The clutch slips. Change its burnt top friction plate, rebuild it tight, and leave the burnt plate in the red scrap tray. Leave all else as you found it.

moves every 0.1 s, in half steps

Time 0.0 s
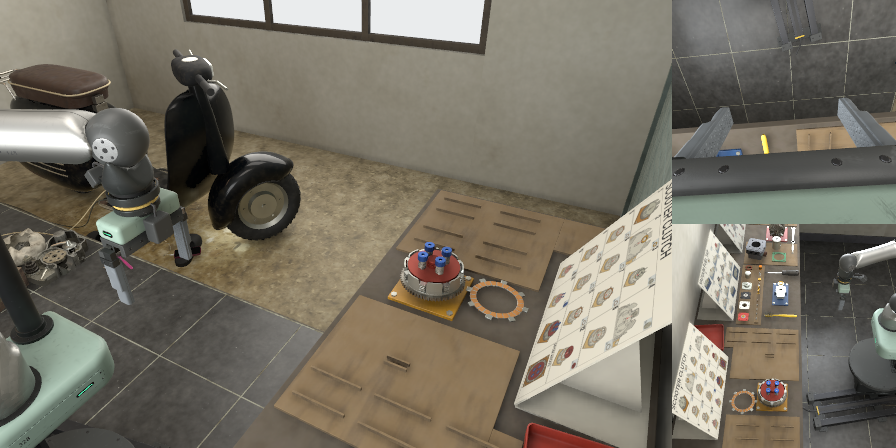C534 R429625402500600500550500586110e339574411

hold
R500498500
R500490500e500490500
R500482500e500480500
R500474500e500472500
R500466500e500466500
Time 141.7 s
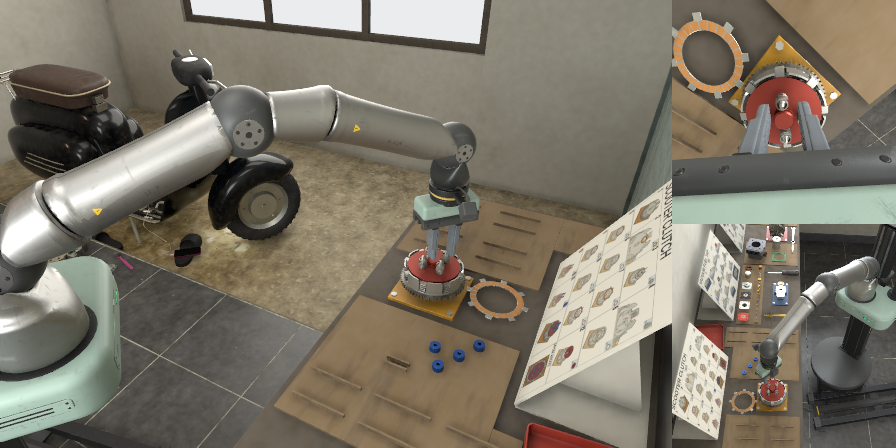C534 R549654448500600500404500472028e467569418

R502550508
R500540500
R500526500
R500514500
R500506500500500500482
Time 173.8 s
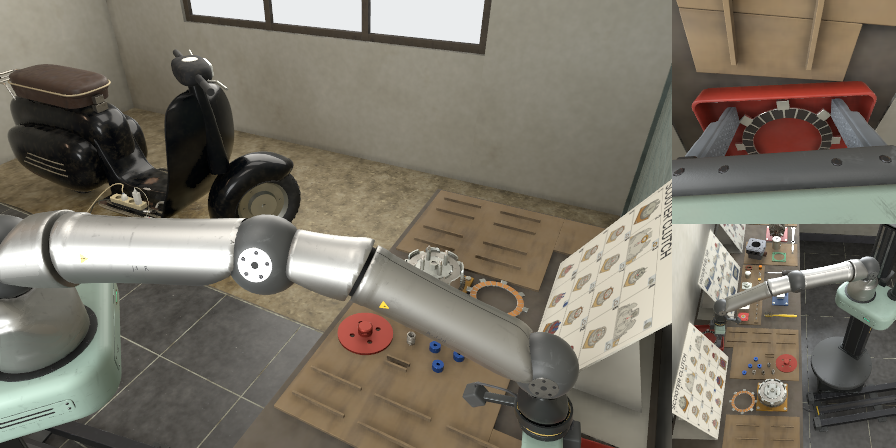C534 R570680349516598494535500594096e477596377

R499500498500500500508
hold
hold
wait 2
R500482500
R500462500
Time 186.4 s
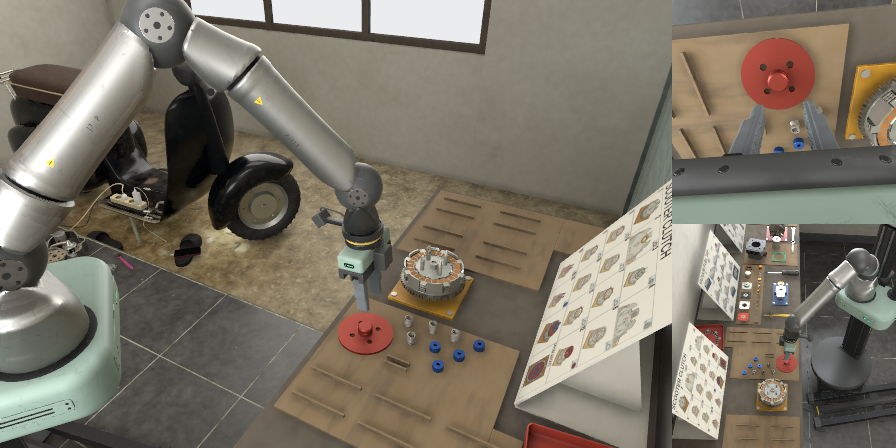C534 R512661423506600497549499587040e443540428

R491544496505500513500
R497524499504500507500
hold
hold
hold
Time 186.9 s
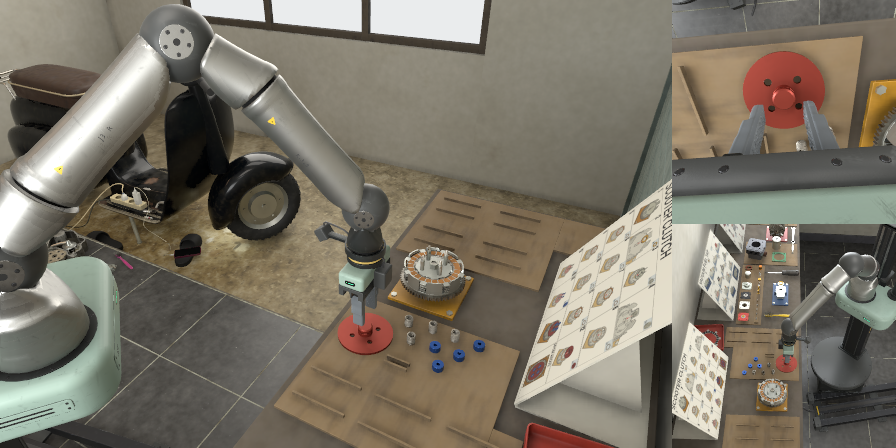C534 R510667423500600500549500587040e447544426

R500526500500498500500
R500550500
R502548499
R500532500
R500518500
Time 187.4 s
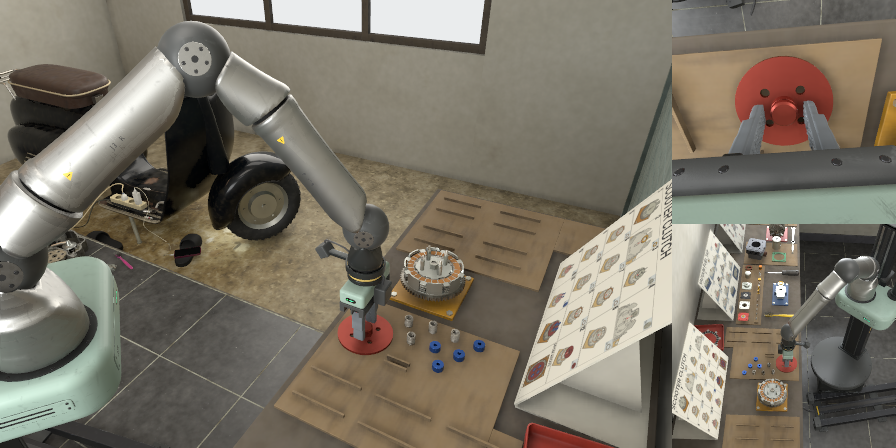C534 R510677422500600500549500587040e452549426

R501508502500500500460
hold
hold
hold
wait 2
R500474500
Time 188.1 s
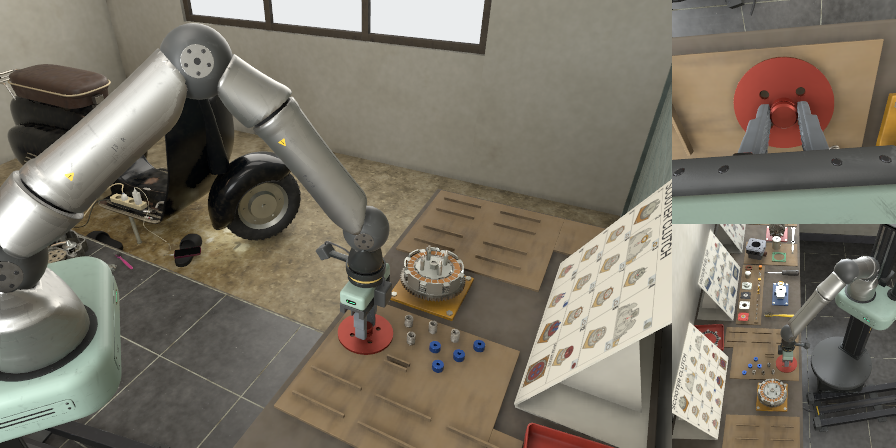C534 R510677423500600500549500587027e452550427

R500450500e476472502
R499442498e471468502
R501442502
R508436507
R520432519
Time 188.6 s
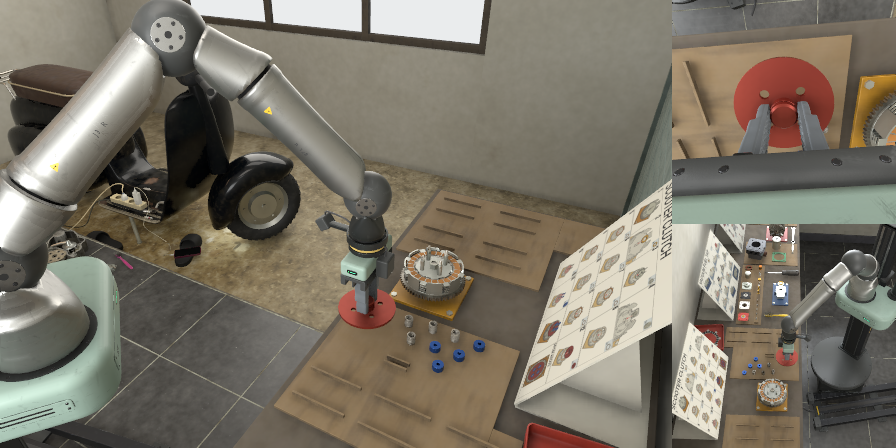C534 R511662423500600500549500587027e445542426

R540438535
R556448549
R567462556
R571474561
R573484564
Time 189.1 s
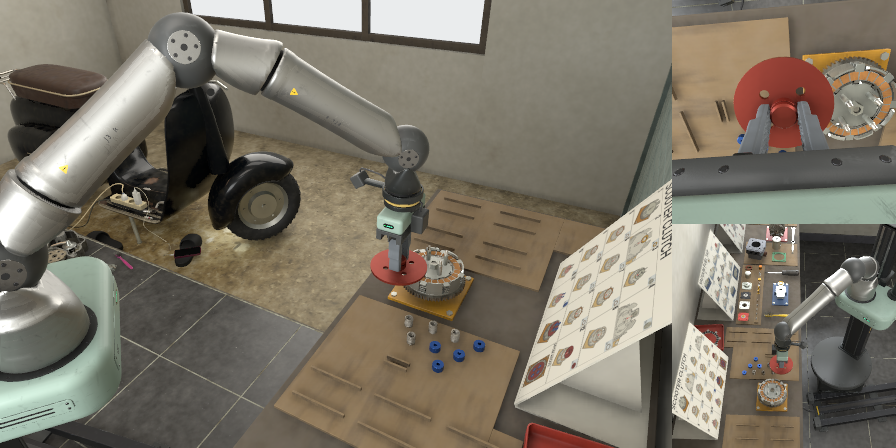C534 R529649439499600500549500587027e448547430

R573492564
R572502562
R568512558
R552522546
R534526531
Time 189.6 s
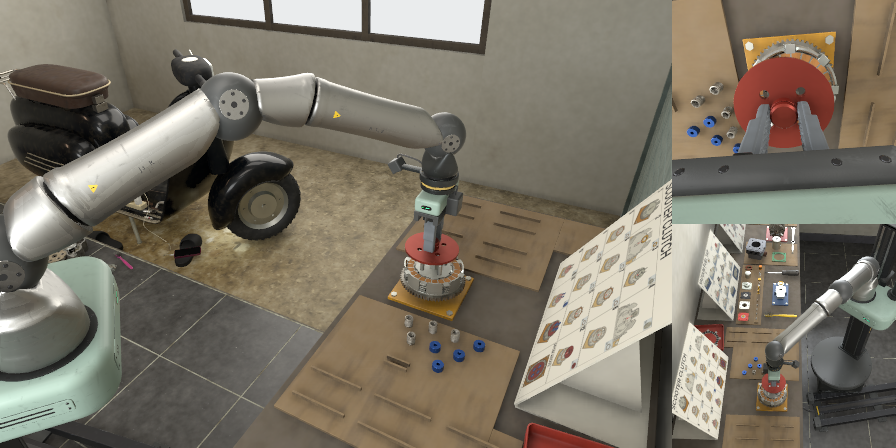C534 R546652453499600500549501587027e460569433

R518516515
hold
R500500500
hold
hold
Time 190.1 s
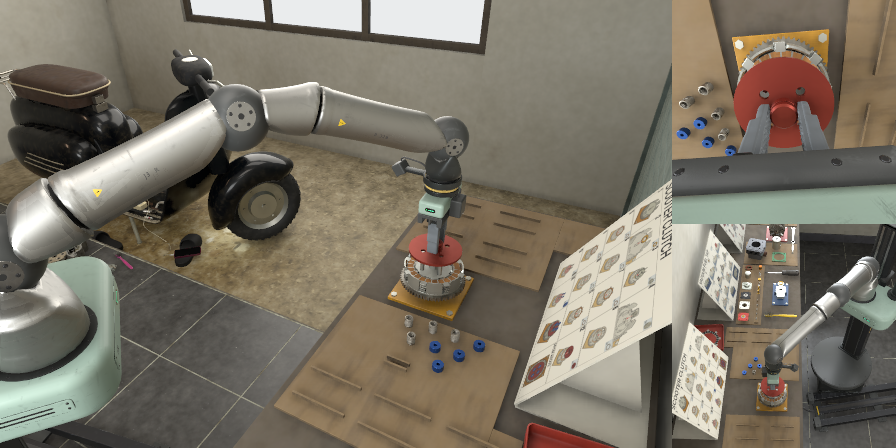C534 R547653455500600500549500587027e462573433

R500502500
R500508500
R500510500
R500510500
R500508500
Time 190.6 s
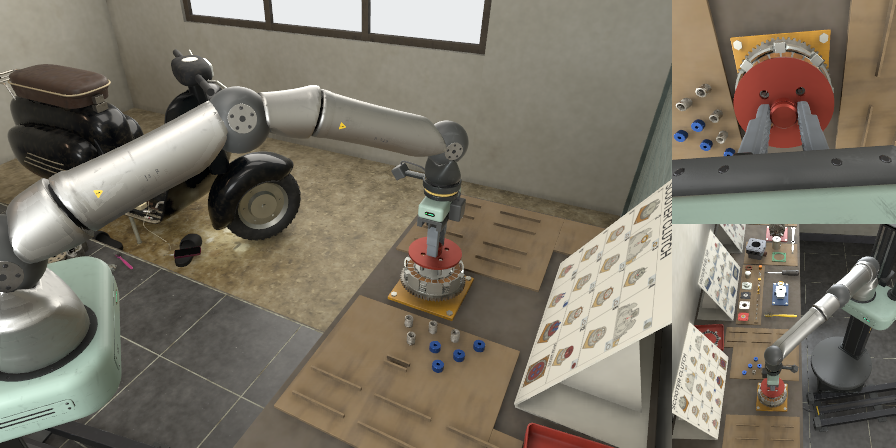C534 R547655455500600500549500587027e462574433

R500510500
R498510501
R500510500
R500508500
R499508498
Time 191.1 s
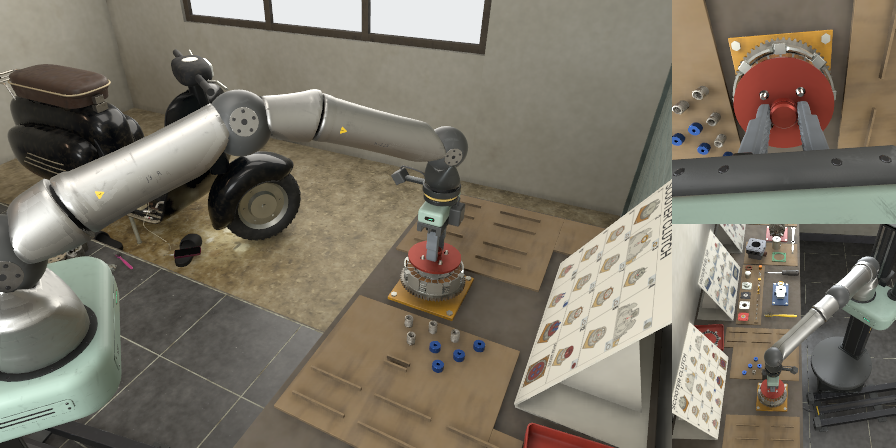C534 R547658455500600500549500587027e463576433

R500510500
R500510500
R500510500
R500508500
R500508500
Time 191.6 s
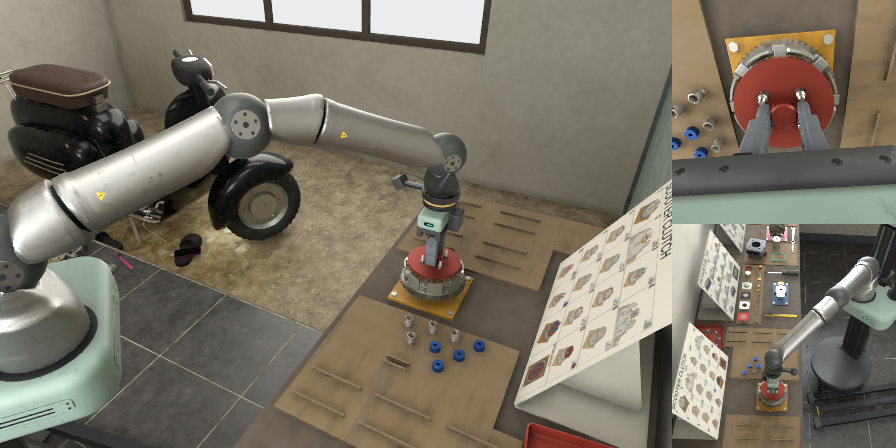C534 R547661455500600500549500587027e463577433

R500508500
R500508500
R500510500
R500510500
R498508501
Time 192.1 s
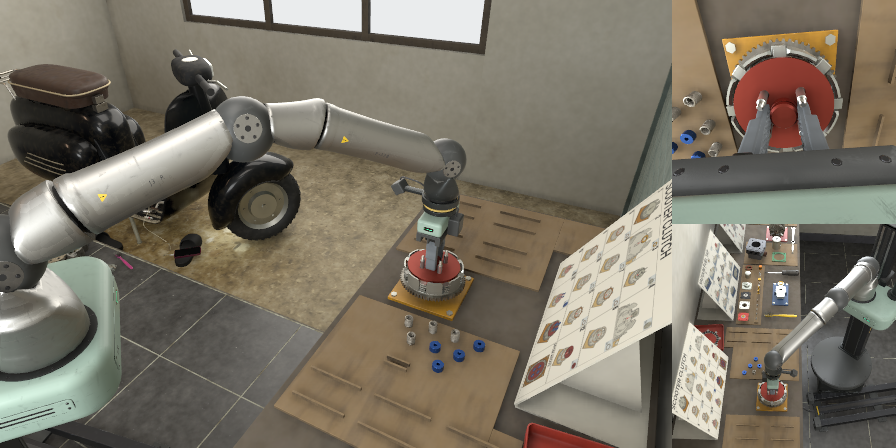C534 R547664455500600500549500587027e464578433

R498504501
hold
hold
R500500500
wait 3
R500500500500500500510
R500500500500500500509
hold
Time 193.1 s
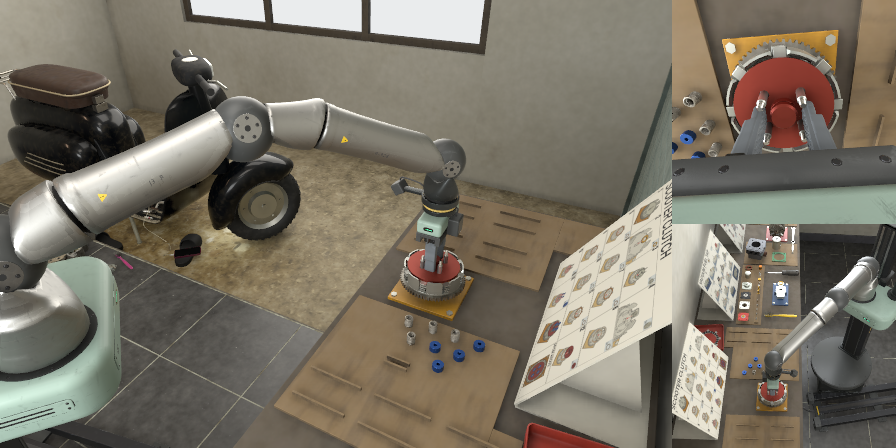C534 R547664455500600500549500587036e463578433

hold
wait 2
R500486500
R500474500
R498466501
R498464497500502500492
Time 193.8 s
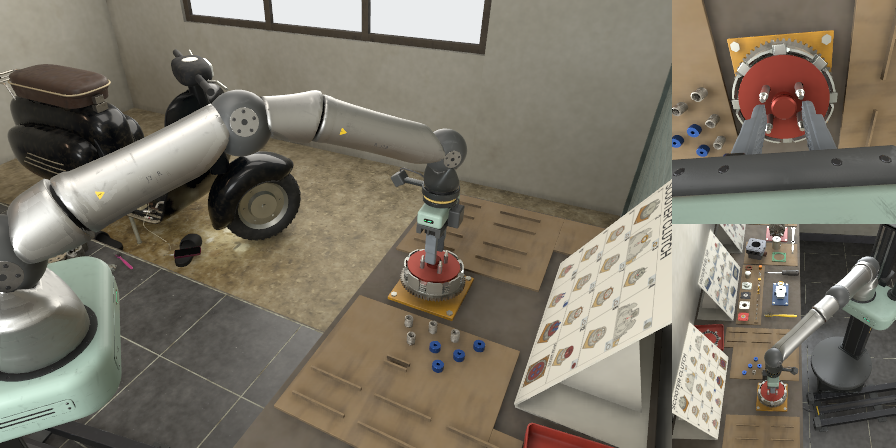C534 R547659455500600500549500587036e463576433

R489462481500514500500
R478466462500530500500
R465480435500544500500
R453498414500554500500
R451522410500556500500
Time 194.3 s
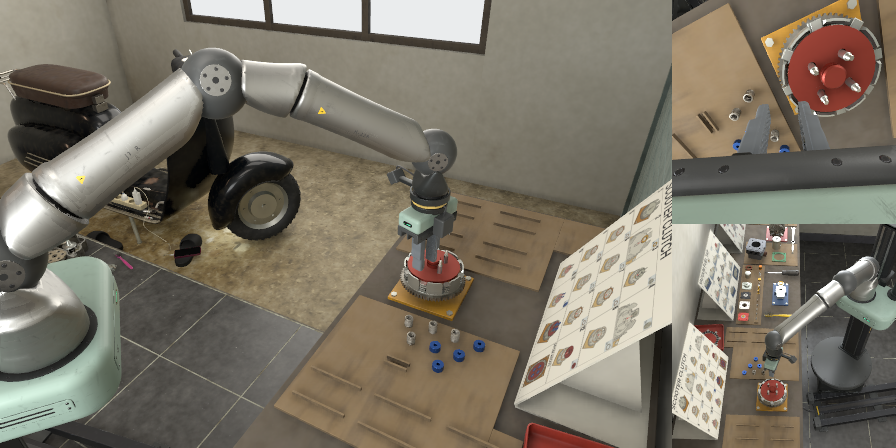C534 R540653441500600500574499567028e456560432

R454544423500554500500
R468560444498550501500
R482564469498542501500
R494552485498530501500
R499532494500518500500
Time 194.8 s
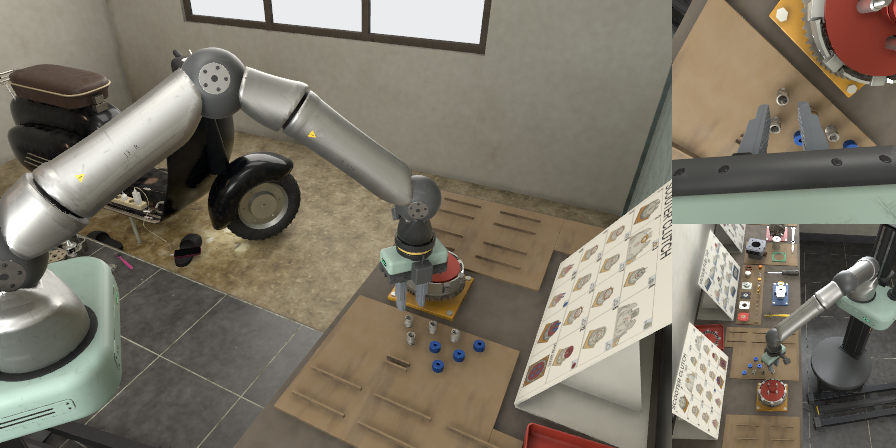C534 R532668427500600500596500529028e456559432

R500516500
hold
R500500500500500500500
hold
R500502500
R498522501
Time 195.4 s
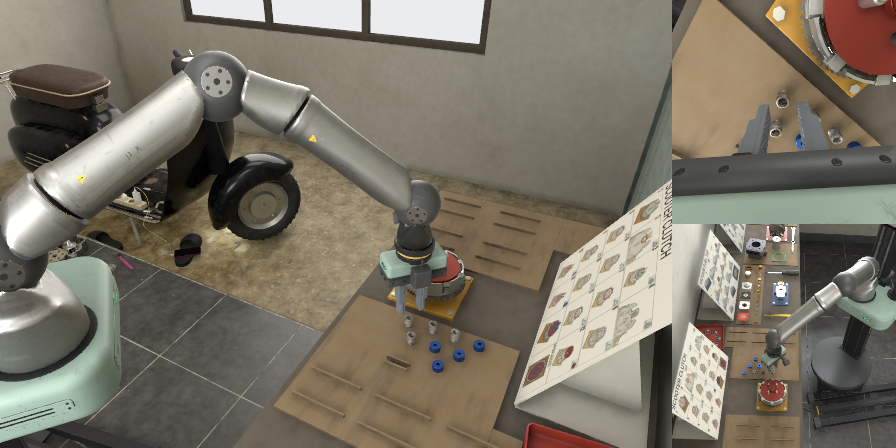C534 R532670428500600500596500527028e457561432

R497540499
R497538499
R500524500
R500514500
R500506500500500500482
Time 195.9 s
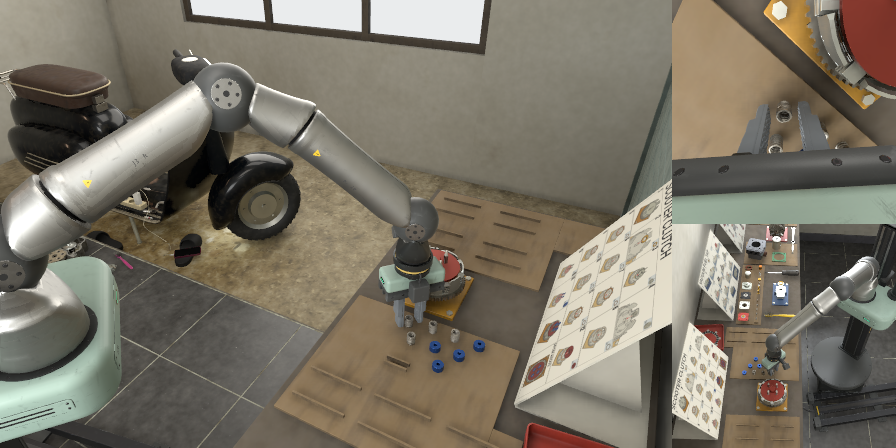C534 R532677427500600500596500527028e459565432

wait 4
R500500500500500500494
hold
hold
R500472500
R501442502e481470504
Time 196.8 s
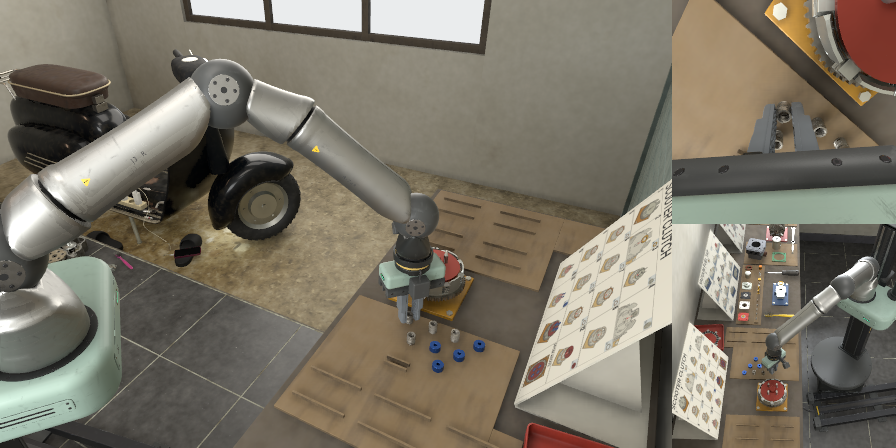C534 R532673427500600500596500527016e458564432

R501426506e478466506
R506426515
R516424537
R525426560
R535442581
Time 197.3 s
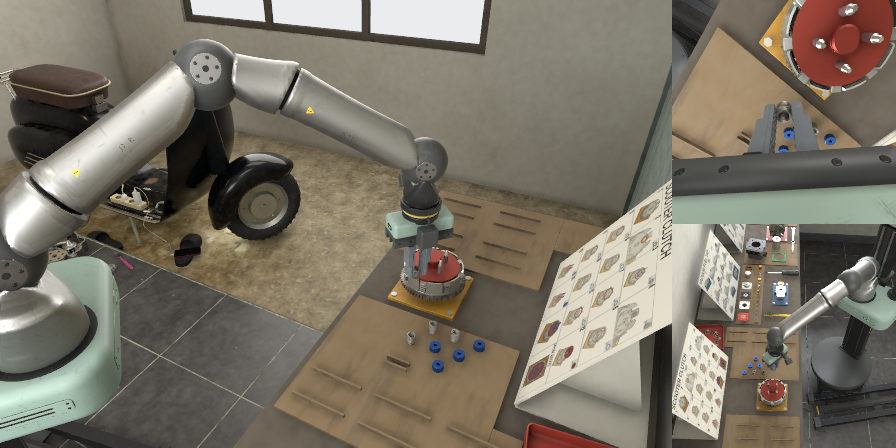C534 R536652438500600500596500527016e453557434

R539462593
R537486594
R534502584
R527518560
R518526540
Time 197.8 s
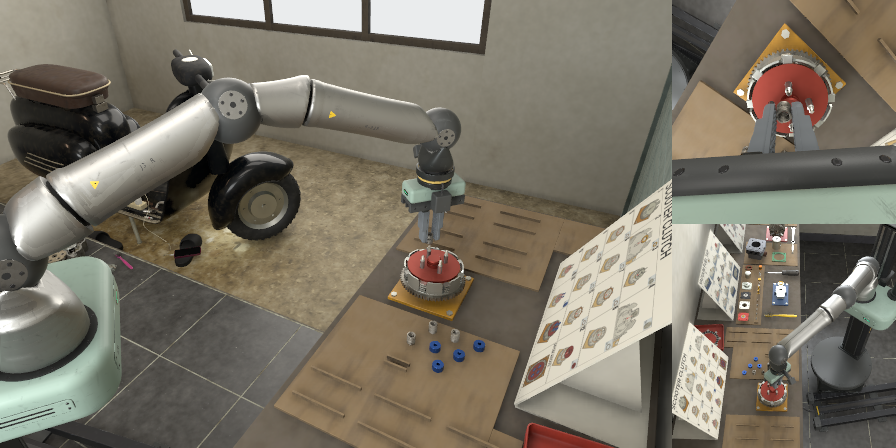C534 R545652459500600499596500527016e459572438

R509518520
hold
hold
hold
hold
R500506500
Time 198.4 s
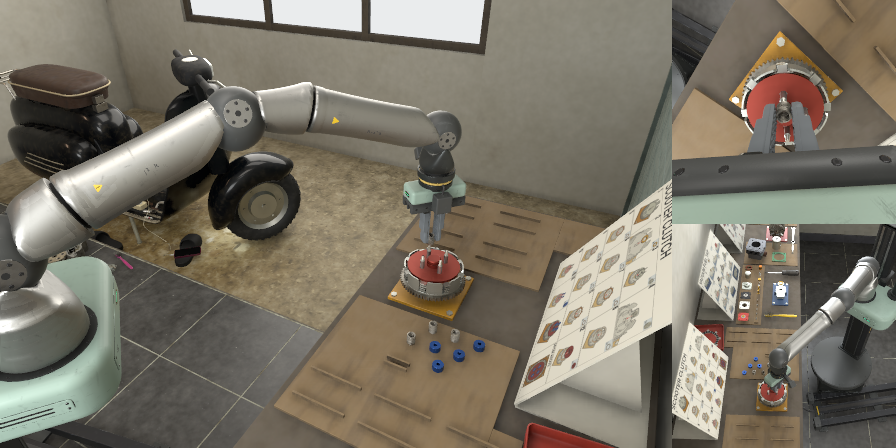C534 R546653461500600500596500527016e460576438

R500512500
R500518500
R499522498
R499524498
R500524500
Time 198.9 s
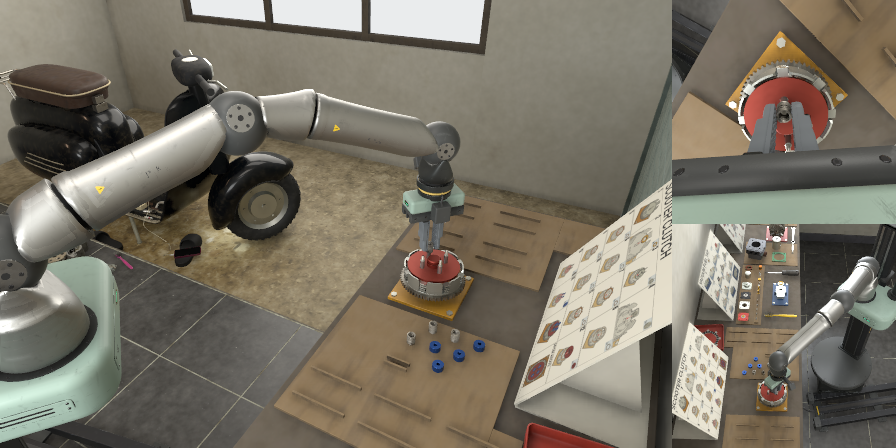C534 R545658461500600500596500527015e460578439

R500522500
R500518500
R500510500
R500504500500500500513
hold
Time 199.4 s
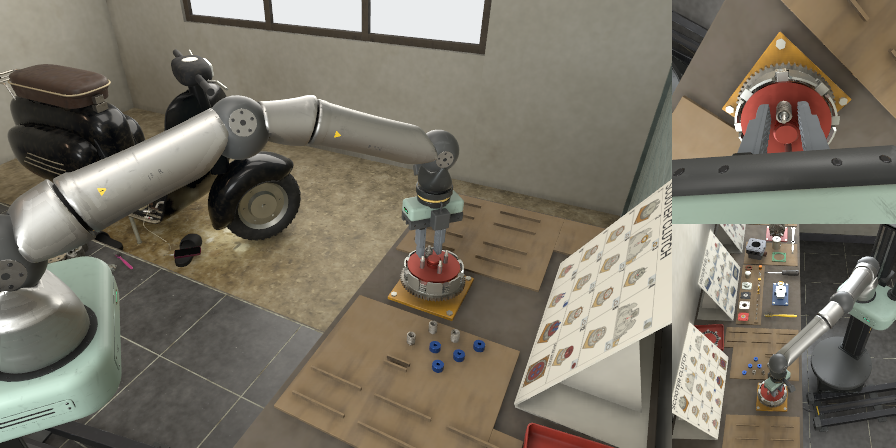C534 R545662461500600500596500527028e461580439

hold
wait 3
R500478500
R500456496
R499450473
R496462445
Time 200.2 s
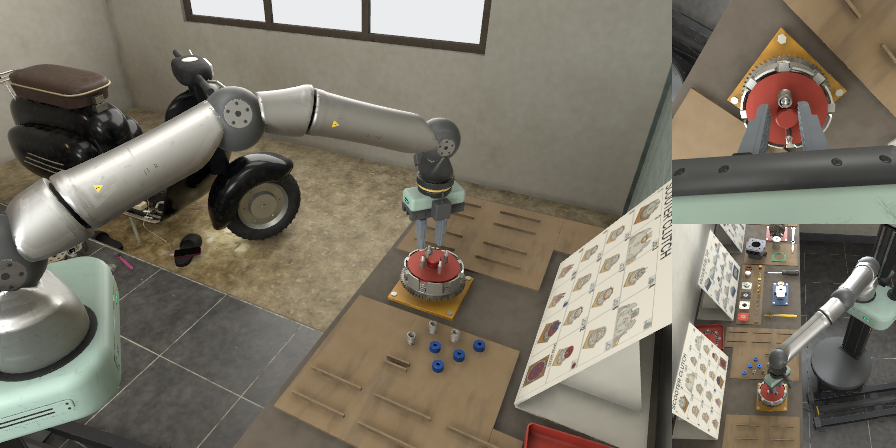C534 R545655458500600500596500527028e460575438

R493480412
R491498388e494452473
R490520381
R490542390
R495560418
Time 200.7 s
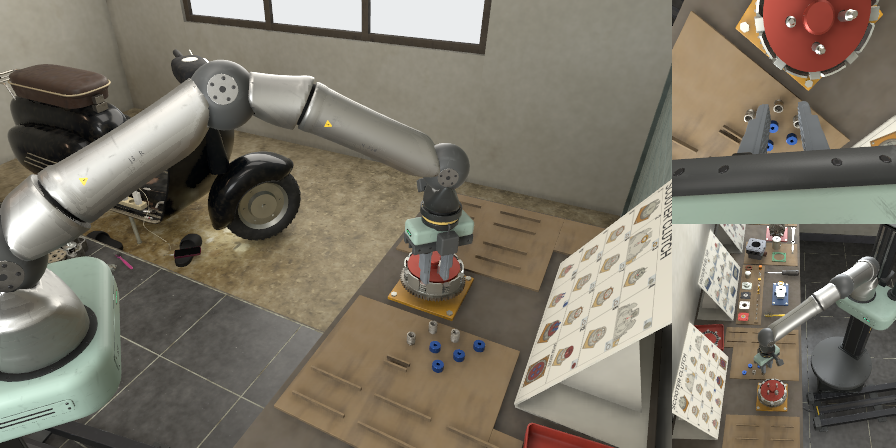C534 R543657430500600500596500527028e459564430

R496568452
R498554480
R499532494
R500516500
hold
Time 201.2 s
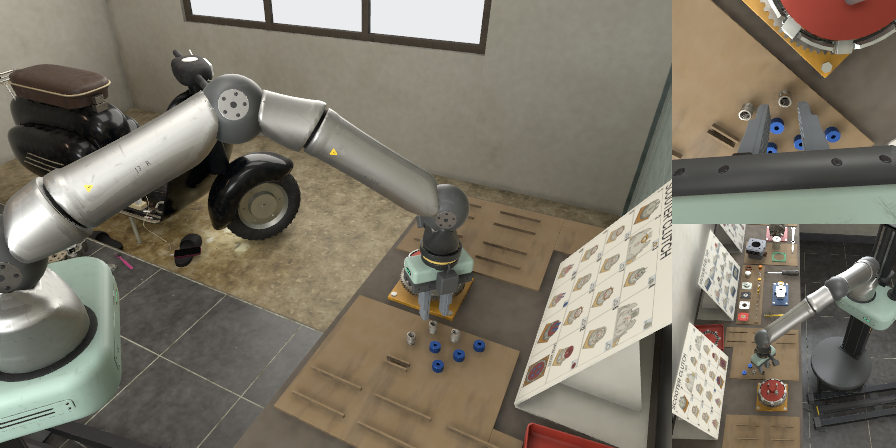C534 R542669423500600500596500527028e462568428

hold
hold
R500520500
R500540500
R500540500
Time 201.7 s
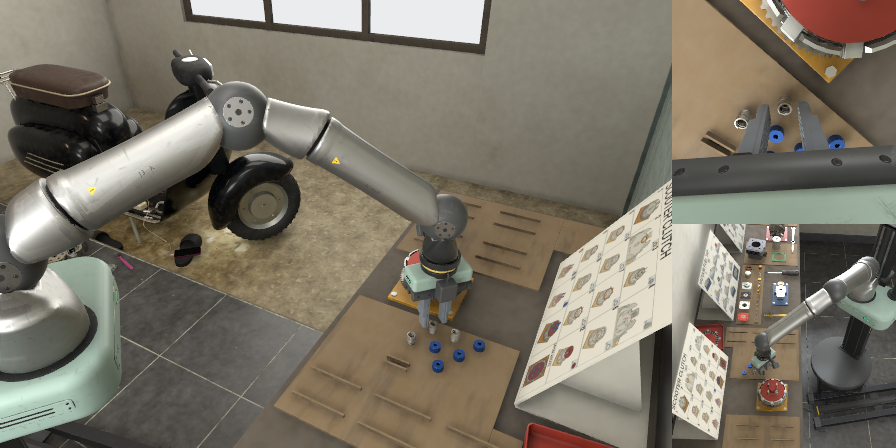C534 R542675423500600500596500527028e464571428

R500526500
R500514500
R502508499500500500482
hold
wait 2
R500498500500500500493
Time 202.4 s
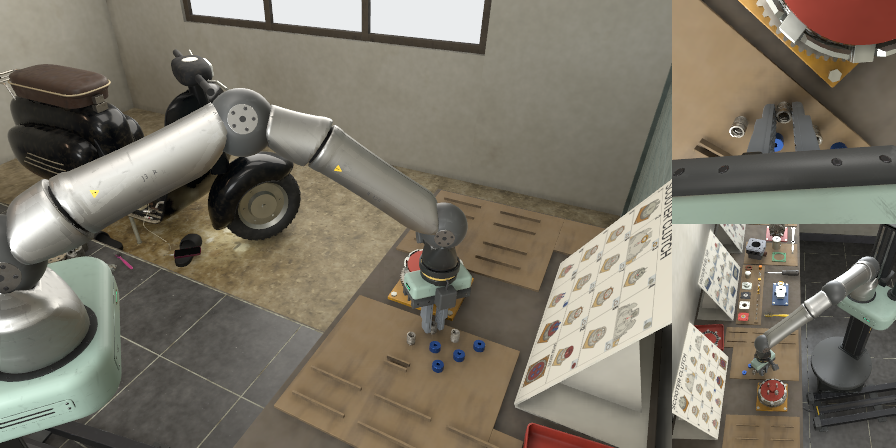C534 R543678423500600500596500527016e465573428

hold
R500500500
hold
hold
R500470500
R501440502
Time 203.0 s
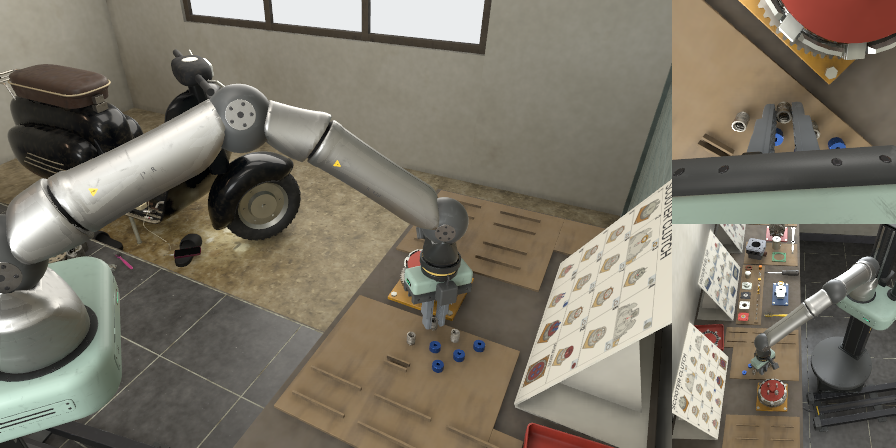C534 R543673423500600500596500527016e464572428

R501422506
R503420517
R509416541
R516420565
R523446584
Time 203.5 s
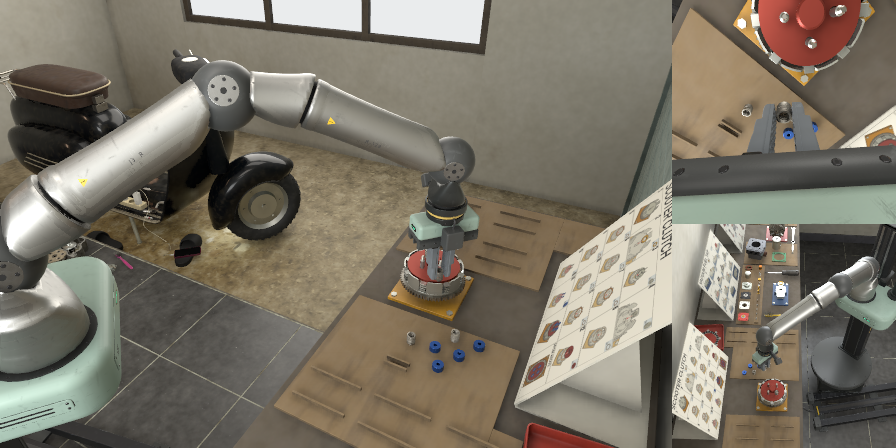C534 R545651434500600500596500527016e460563429

R523478593
R519510574
R512526546
R505520520
R501508506
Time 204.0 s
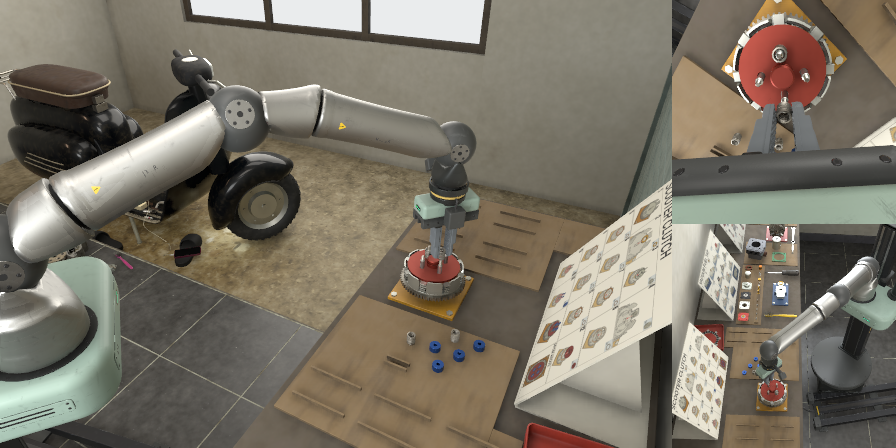C534 R549653448500600500596500527016e462574433

hold
hold
R501504497
R501510497
R500518500
R500524500
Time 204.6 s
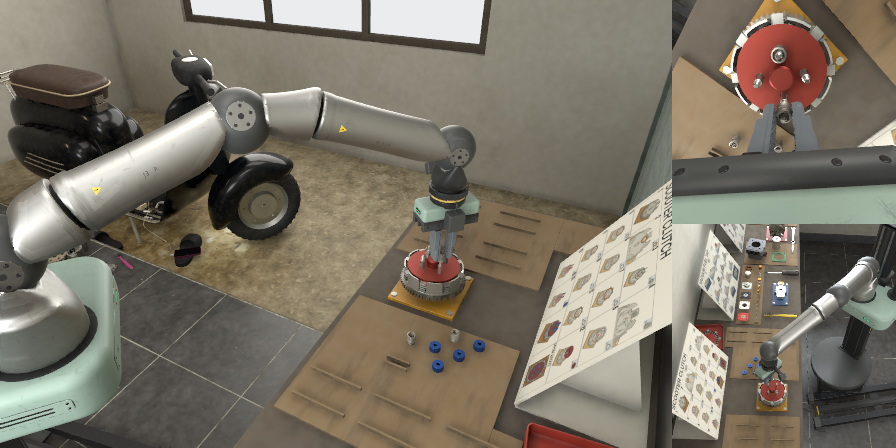C534 R549655448500600500596500527016e463575433

R500526500
R500524500
R500520500
R500518500
R500512500
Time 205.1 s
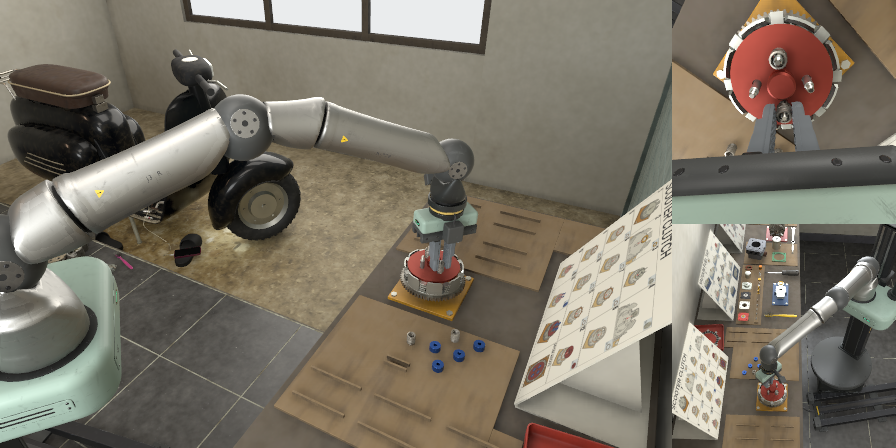C534 R549661448500600500596500527016e463578433

R500506500500500500512
hold
hold
hold
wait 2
R500476500
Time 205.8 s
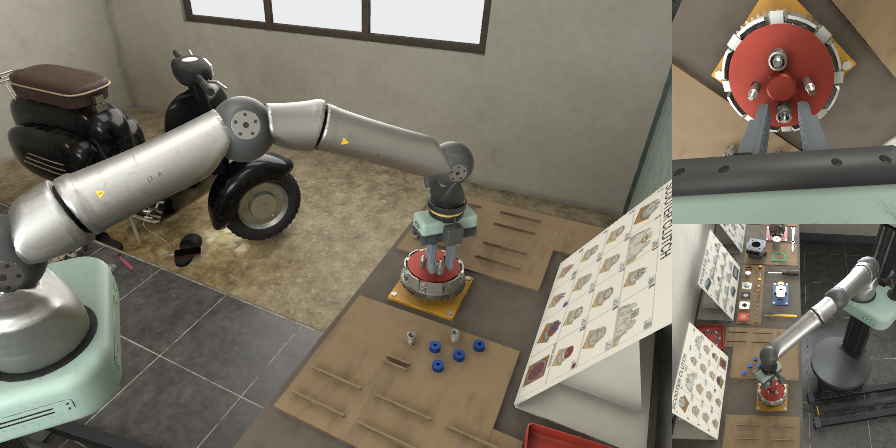C534 R549662448500600500596500527028e464578433

R501454497500494500500
R502452478500468500500e495472491
R505462453500440500500
R507480424500414500500
R510498404500396500500
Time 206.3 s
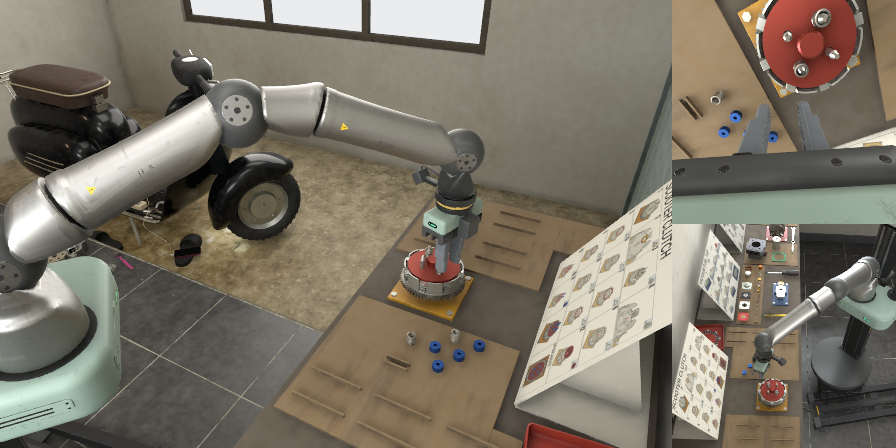C534 R550652435500600500569500572028e463570428

R510524400500390500500
R508544410500390500500
R507558436500400500500
R504564463498416501500
R501552486498440501500
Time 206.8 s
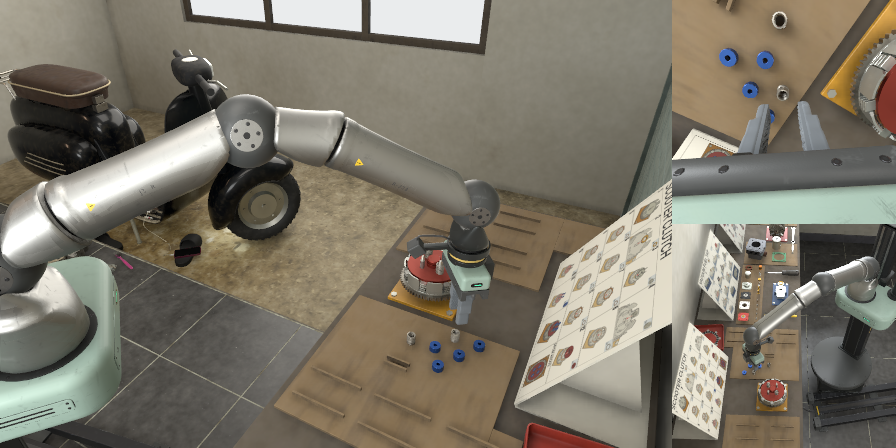C534 R552666417499600500484500599028e469571414

R501534497500464500500
R500516500502484499500
R500506500500496500500
hold
hold
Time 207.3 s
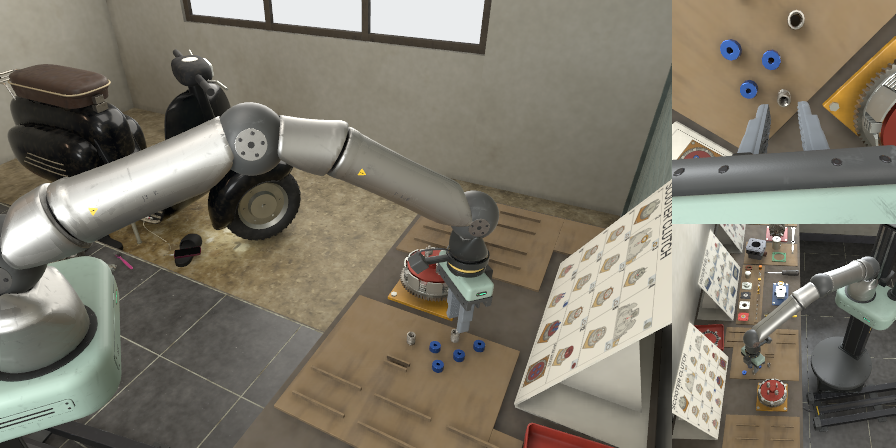C534 R552669417500600500473500596028e470573413

R497520499
R497540499
R499540498
R499526498
R500514500
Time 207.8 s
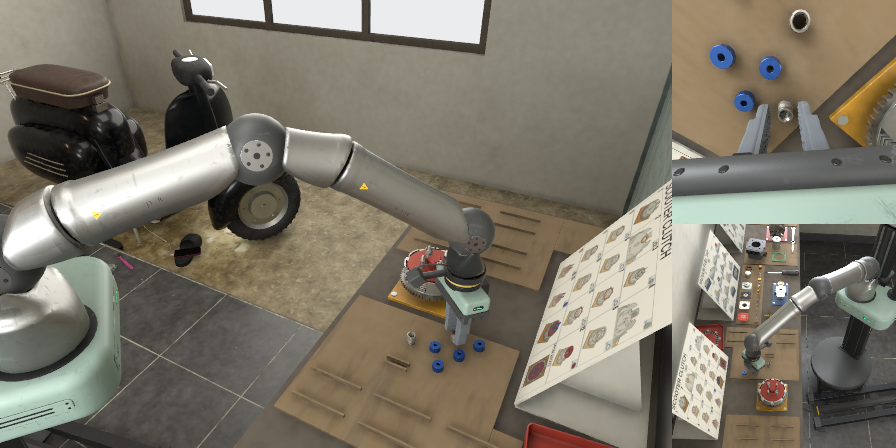C534 R552677417500600500473500596028e471577413

R501508502500500500482
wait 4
R500500500500500500493
hold
hold
R500470500
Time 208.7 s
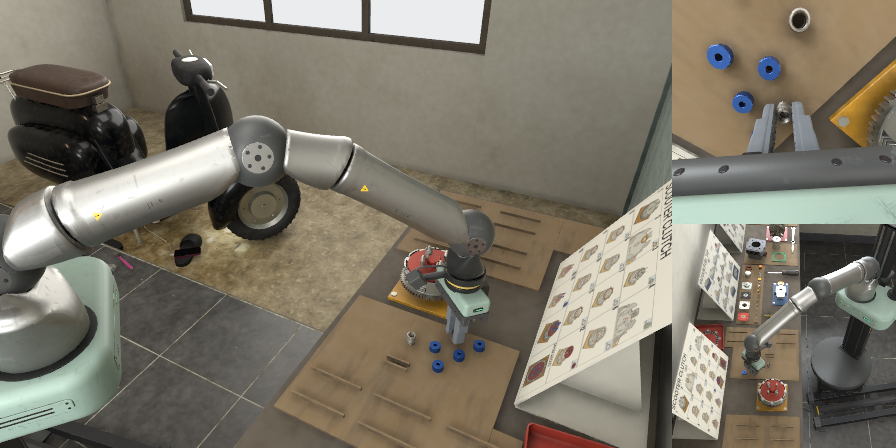C534 R552678417500600500473500596016e472578413

R498440501e486464508
R497426506
R494426517500500500500
R488424539
R479426565
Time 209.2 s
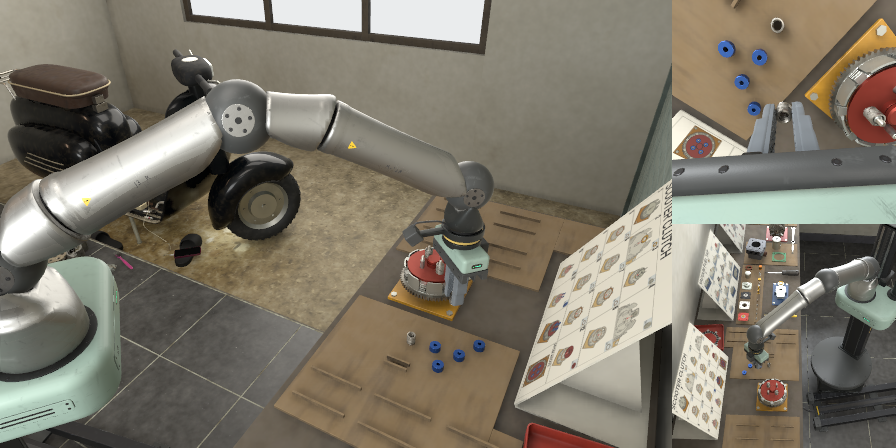C534 R550656424500600500473500596016e466566416

R473442587
R470460597
R470484597
R474502591
R480518566
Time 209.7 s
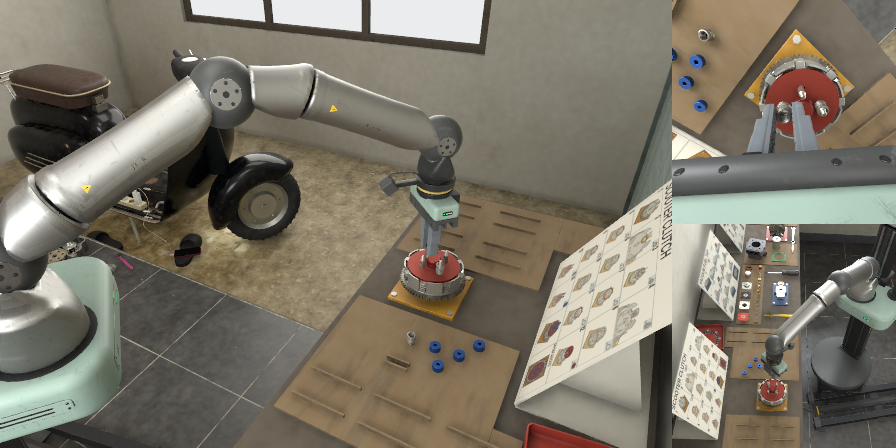C534 R542650449500600500473500596016e459562428

R487524542
R495518519
R499506505
hold
hold
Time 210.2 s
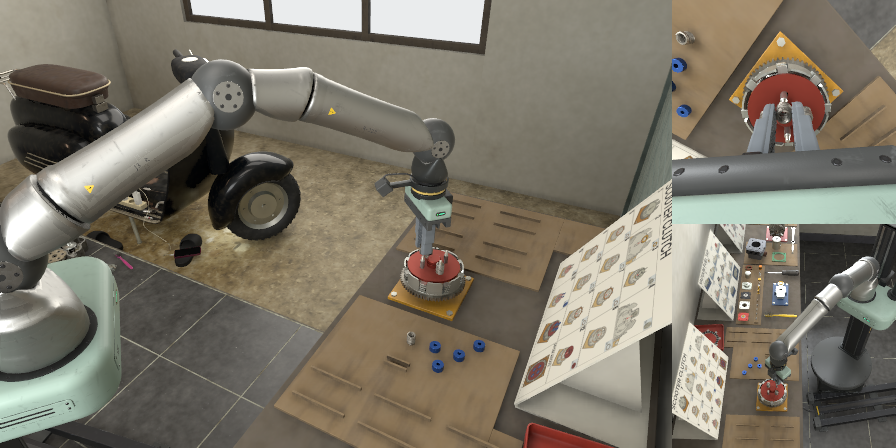C534 R541653453500600500473500596016e459563430

R500504500
R500510500
R500518500
R500522500
R500524500
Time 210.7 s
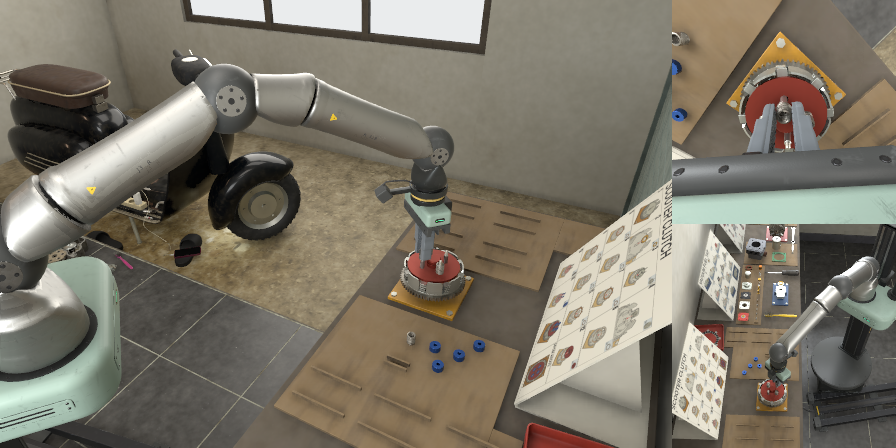C534 R541657453500600500473500596016e460565431

R500524500
R500522500
R502518499
R502510499
R500504500500500500512
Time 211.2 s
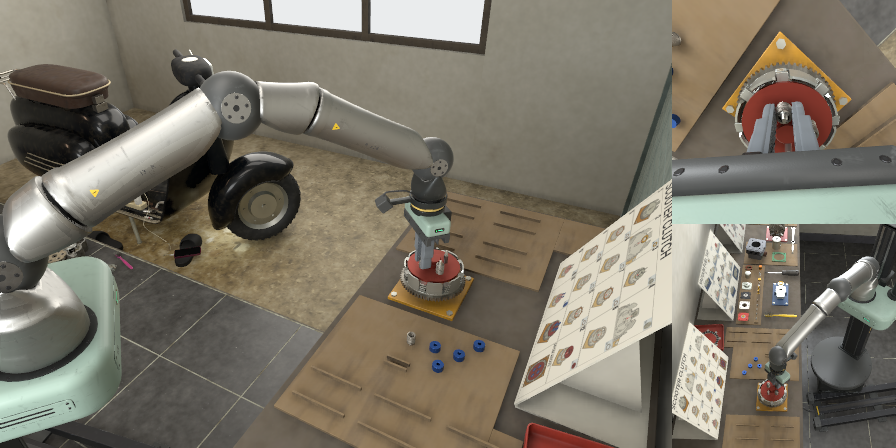C534 R541662453500600500473500596016e461568431

hold
hold
hold
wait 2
R500478500
R500456496
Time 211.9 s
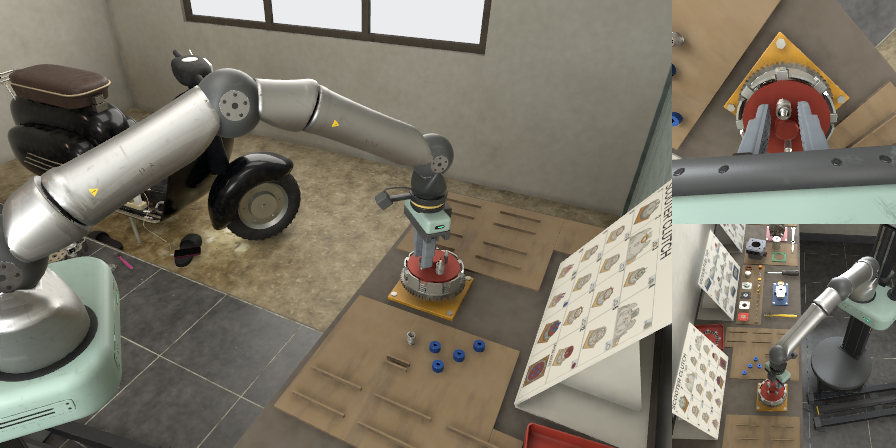C534 R541659453500600500473500596028e460567431

R492452474
R486462448
R479478415
R473496391e483444462
R469520384
